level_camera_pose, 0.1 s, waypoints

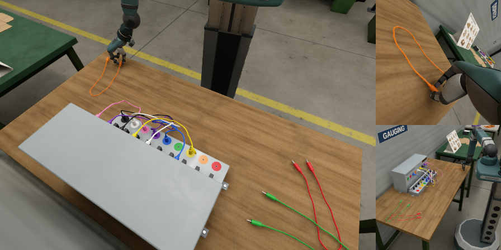R -365 612 807, 0 100 0, -100 0 -8, 5, tips 15 33 124, 15 62 125, 6 44 74. Camera 1447, -1 83 55, 100 1 0
R409653452500600500400500492005t500500500i500500500m500500500

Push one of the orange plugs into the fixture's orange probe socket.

R409653452500600500400500492000t500504500i501495500m500500499
